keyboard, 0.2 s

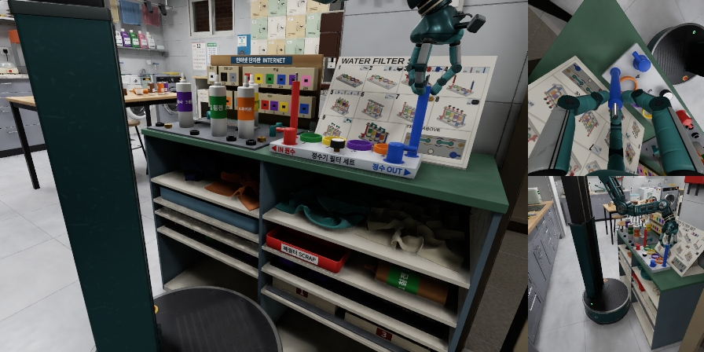R 364 33 682, -1 100 0, -96 -1 26, 22, tips 0 -20 152, 16 9 153, -17 10 152. Base. Camera 983, 1 35 94, 100 -2 0

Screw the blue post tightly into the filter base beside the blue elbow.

> d1 s1 q3 x5 thumb 0 1 -1 index -1 -1 -1 middle 1 0 -1
